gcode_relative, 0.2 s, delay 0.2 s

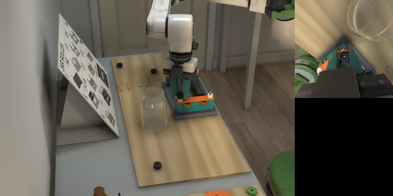R 704 168 96, 0 0 -100, 90 -43 0, 29. Base. Camera 884 1283 796, -6 -84 -54, -100 8 -3

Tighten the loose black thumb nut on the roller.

G91 G1 X0.0 Y0.0 Z0.0 A0.0 B0.0 C0.1 S13.8
